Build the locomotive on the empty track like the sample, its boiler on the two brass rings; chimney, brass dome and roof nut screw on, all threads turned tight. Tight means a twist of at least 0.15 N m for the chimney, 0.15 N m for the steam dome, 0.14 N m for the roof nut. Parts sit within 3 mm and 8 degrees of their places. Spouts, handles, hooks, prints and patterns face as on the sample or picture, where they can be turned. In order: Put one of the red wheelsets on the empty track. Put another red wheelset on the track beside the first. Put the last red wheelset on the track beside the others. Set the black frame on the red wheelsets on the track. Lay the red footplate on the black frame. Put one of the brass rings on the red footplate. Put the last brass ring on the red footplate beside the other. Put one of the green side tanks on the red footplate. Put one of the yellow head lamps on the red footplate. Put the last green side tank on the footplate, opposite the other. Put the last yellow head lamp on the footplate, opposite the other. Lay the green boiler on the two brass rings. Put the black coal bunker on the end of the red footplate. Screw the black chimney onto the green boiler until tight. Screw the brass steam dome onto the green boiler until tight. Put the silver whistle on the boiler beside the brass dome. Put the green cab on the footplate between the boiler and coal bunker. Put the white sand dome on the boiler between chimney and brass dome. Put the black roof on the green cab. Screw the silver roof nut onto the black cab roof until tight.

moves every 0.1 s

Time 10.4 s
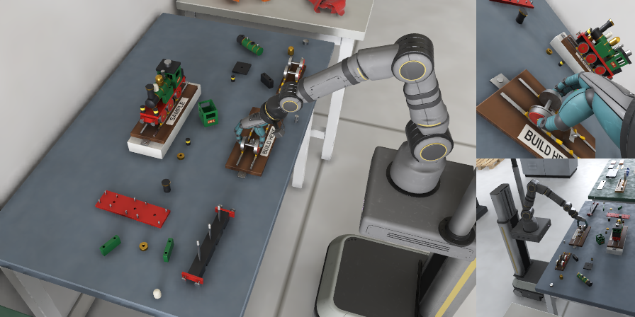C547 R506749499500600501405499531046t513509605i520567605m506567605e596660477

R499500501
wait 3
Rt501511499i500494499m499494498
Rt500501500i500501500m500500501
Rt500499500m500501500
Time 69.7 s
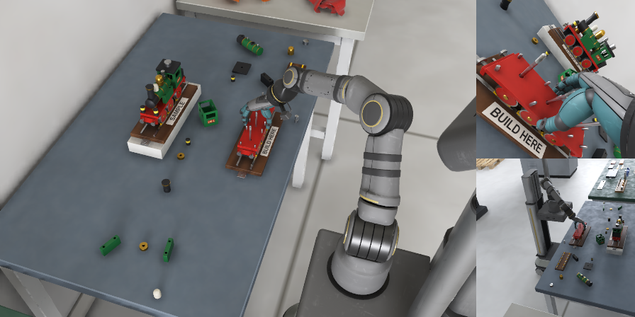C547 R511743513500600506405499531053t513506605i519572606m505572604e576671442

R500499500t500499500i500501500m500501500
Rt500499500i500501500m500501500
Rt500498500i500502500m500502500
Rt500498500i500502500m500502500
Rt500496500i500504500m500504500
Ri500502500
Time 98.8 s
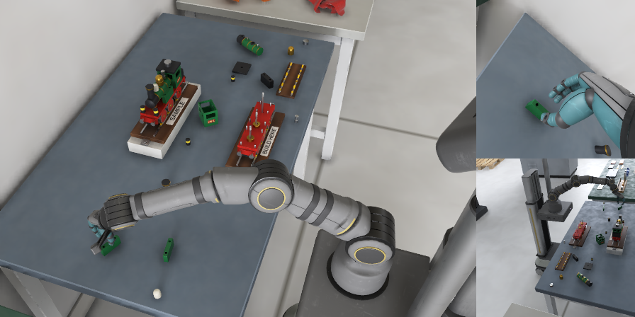C547 R415747417501600500427501568029t512518604i520560606m505560605e513688407

hold
hold
hold
hold
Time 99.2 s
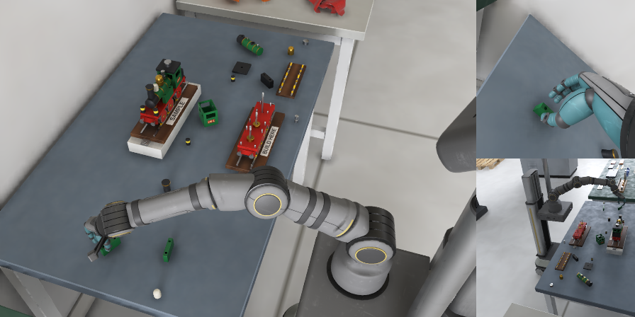C547 R413750414500600500426500568029t512518604i520560606m505560605e511690406

R501506501t501503500i500496499m500497500
R501512501i500497500m500499500
R500516501t501507499i500496499m500497499
R500514501t500501500i501500500m500499500
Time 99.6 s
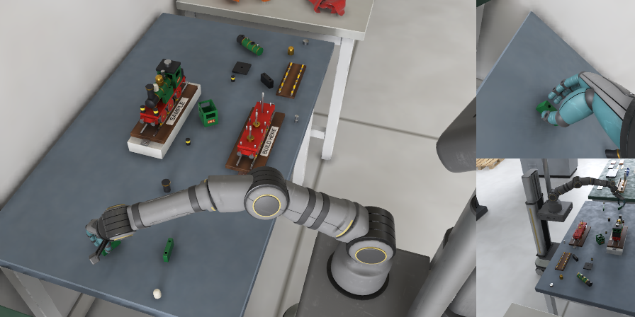C547 R413754415500600500426500568022t513523604i520556605m505558605e511691406

R500509501t500503500i500498500m500498500
Rt500499500i500500501
Rt500502500i500499500
Rt500499500
hold
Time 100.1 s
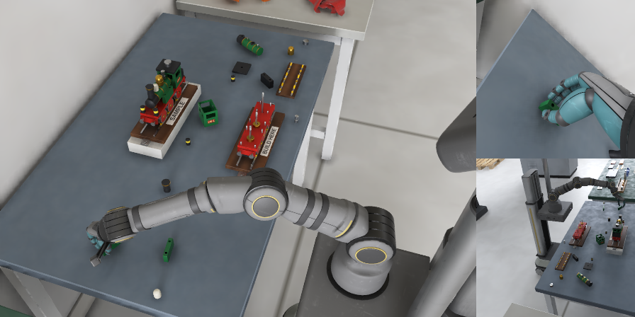C547 R413755415500600500426500568020t513523604i520556605m505556605e511692406

Ri500501500
R500500500t500504500i500495500m500496500
R501501500i500495500
R501501500500499500500i500495500m500496500
R501501501t500503500i500495500m500496500
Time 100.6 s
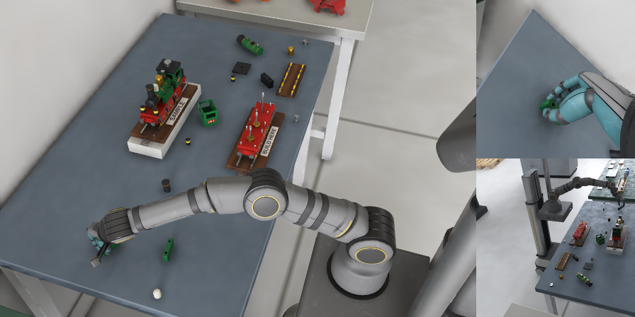C547 R413756415500600500426500568013t513526604i520551605m505552605e511691406

Rt500503500i500495500m500496500
R500500501t499503500i500494500m500495500
Rt500499500i500499500m500495500
Rt500504499i499498499m500499499
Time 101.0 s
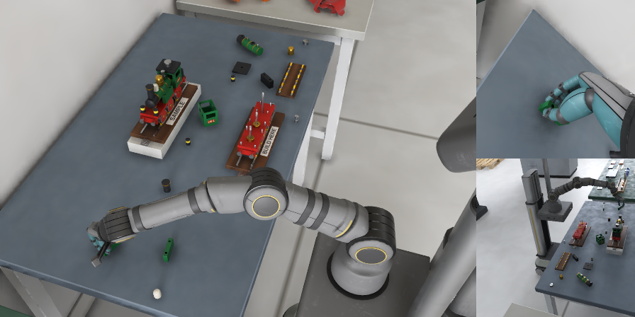C547 R413756415500600500426500567009t513526605i520547606m505548606e511691406

Rt501511497i499496498m500498498
Rt502517494i498493497m500496497
R501494501t502517494i498492497m500494497
R503485503i498491497m499493497
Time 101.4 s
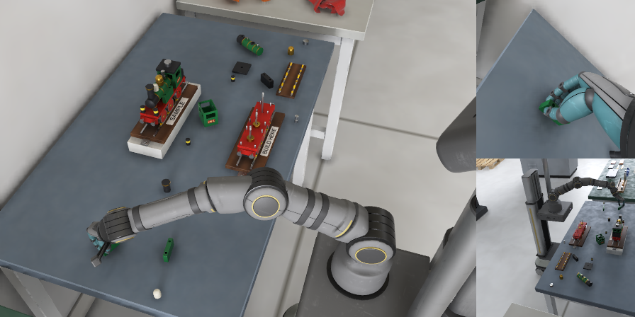C547 R413755415500600500426500567006t513529604i519548606m506549605e511691406

R512477511
R526475523500499500500e524466518
R539476535500497499500
R548478543500495499500
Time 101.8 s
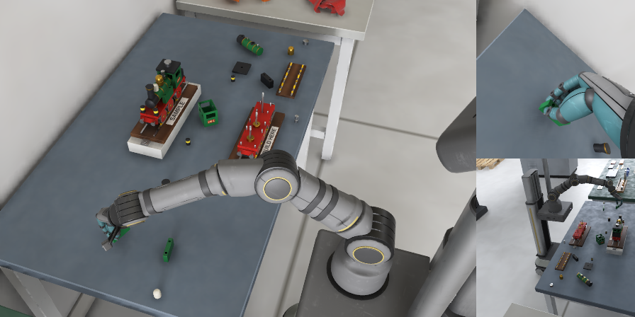C547 R419749420500600500425500566006t513529604i520547606m505548605e517683410

R552479545501494499500
R553480546501493499500
R554480546501493499500
R554481547501493498500
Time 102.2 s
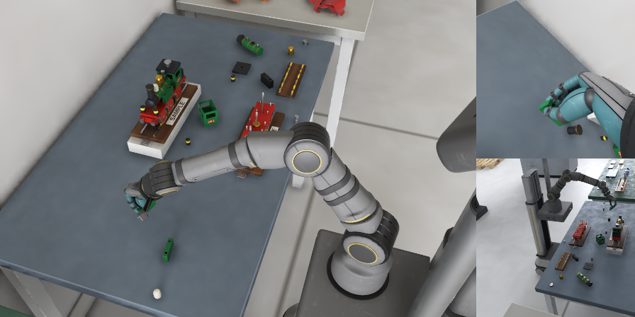C547 R438742436500600501420499560006t513529604i520547606m505548605e532669416

R553480546501493499500
R553480546501493499500
R552480546501493499500
R553481546501493499500
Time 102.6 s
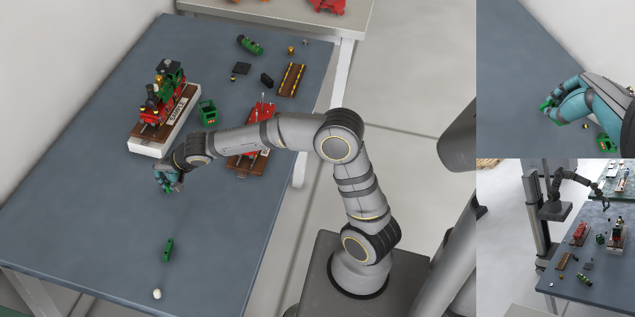C547 R454736451501600502415500553006t513529604i520547606m505548605e546662417

R553481546501493498500
R552481546501493499500
R552480547501493499500
R552480547501493499500
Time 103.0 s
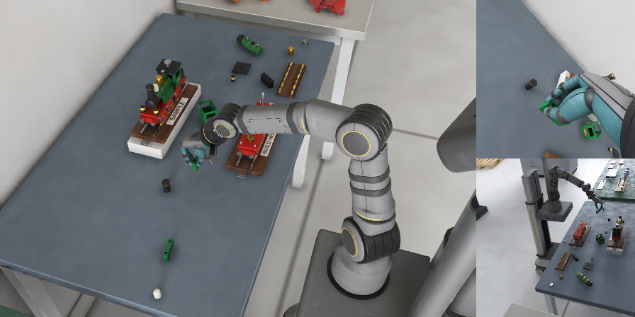C547 R471730465502600504412500547006t513529604i520547606m505548605e558658416

R553480547502493499500
R553481547502492499500
R553481546501492499500
R552480546501492499500e516500507
